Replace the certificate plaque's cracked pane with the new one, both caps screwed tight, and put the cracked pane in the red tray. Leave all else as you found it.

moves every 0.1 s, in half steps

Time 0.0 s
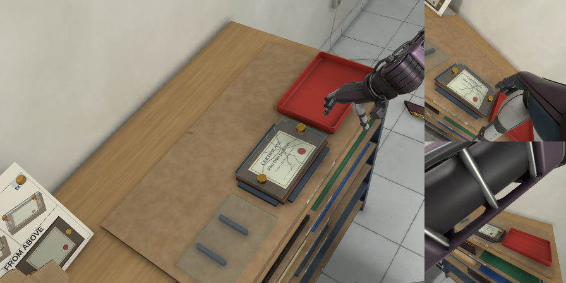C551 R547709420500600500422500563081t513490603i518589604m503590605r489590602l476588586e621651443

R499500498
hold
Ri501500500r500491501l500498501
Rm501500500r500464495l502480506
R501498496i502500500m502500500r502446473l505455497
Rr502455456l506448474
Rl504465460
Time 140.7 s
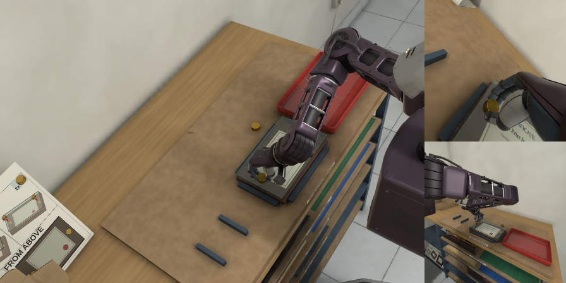C551 R495760418500600499421501561018t511525604i521555605m503556605r492534551l482533547e549688455

R501500498501598498500t504515495i498491497m502491497r500500498e361394411
R502500501502608499500t505510497i498493498m502493498r500500498l500501498
R502500501502614499500t504507499i498495499m501495499r500500498e410444403
R502500501501616498500t503505499i499496499m500496499l500501498e433466416
R500500500501616498500t502504499i499496499m500497499r499501499e453484434
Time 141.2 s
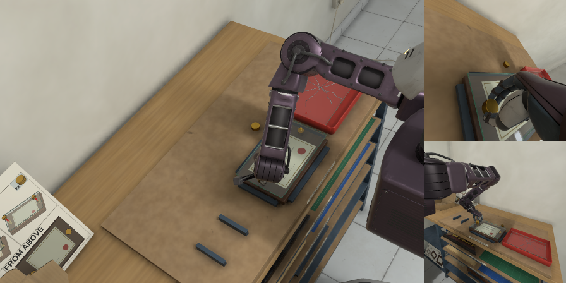C551 R495760418499600499493500600020t513523604i520555605m506556605r492534549l482534544e523670433

R501500498501614498500e471500456
R501500498501614498500t502507498i499496499e477508464
R501500498501614498500t502512497i498494498m500495498r500501500e485504473
R501500498500614500500t503518495i498492498m499493498e491506483
R501500498500614500500t503522493i498489497m499491497e499512498
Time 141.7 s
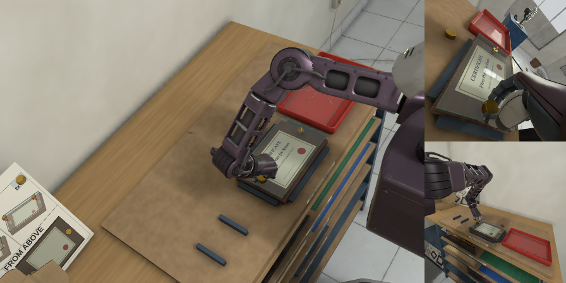C551 R495760418500600500581500559020t513522604i520555605m506555604r491535548l482534543e518671424

R502500499500614500500t503523492m499490496r500501499l500501500
R502500499500614500500t503521493m500491496e518520532
R502500499500614500500t502518495i499491498m500492497l500501499
R502500499499614502500t502514496i499493498m500495498e543524565
R503500497498614501500t502510497i499495498m500496498e562528581
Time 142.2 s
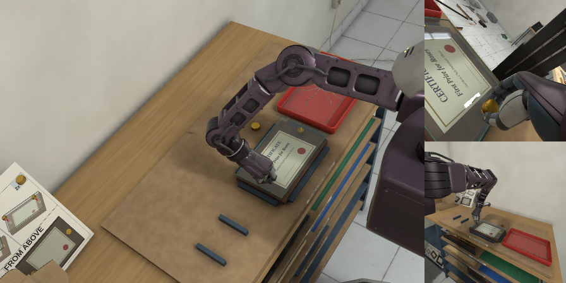C551 R495760418500600501588500452019t512523604i520555605m505555604r492536547l482535543e524676433

R502500499498612501500t502508498i499496499m500497499e574524582
R502500499500614500500t502506499i499497499m500498499l500500501
R501500496500614500500t502508498r500500501l500499501e584504570
R501500496499614502500t503512497i499494498m500495498
R501500498499616502500t503513496m500494498
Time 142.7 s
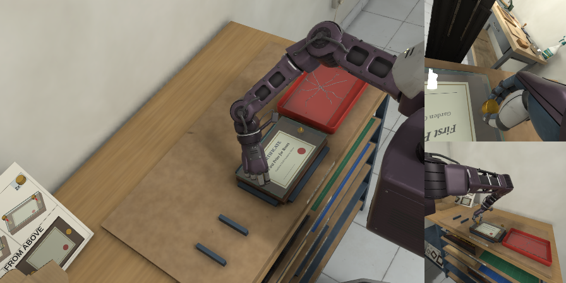C551 R495760418501600501516500401020t512522604i520555605m505555604r492536548l481535543e542678452

R501498496499614502500t503517496i499492498m500493498r500500499
R502498494499614502500t503519494i498489497m500491497
R501498496499588502500t503521493m500490496l501501499
R501498496499546502500t503519494i498490497m500491497
Rt503515496i498492498m500493498
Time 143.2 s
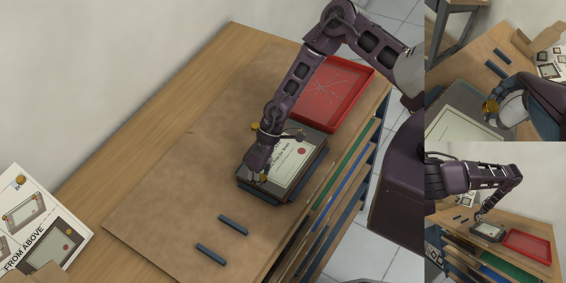C551 R495760418500600500431500427019t512523604i520554605m505555604r492536547l482535543e549667456

Rt503513496i499494498m500494498
Rt503510498i499495499m500496499
R501500496t502506499i499497499m500497499
R501500496500492500500t500502500i500499500m500499500
R501500496500480500500t500499500i500501500m500501500
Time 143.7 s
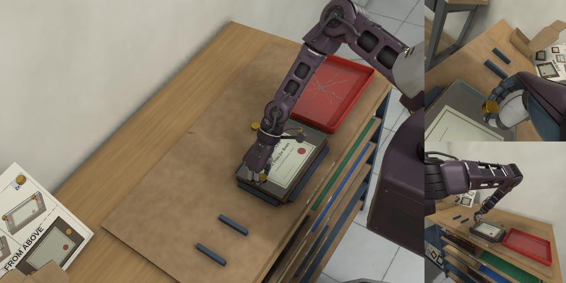C551 R495760418500600500433500426021t512522605i520555605m505555605r492536547l482535543e549668456

R501500496502446501500t500498500i500503500m500503500
R501500496502410501500t500496500i500505500m500505500
R500500500500390500500t500495500i500506500m500507500r500499504l500499503
R498500499500384500500m500505500r500499503
R499500496500384500500t500498500r500498506l501498505
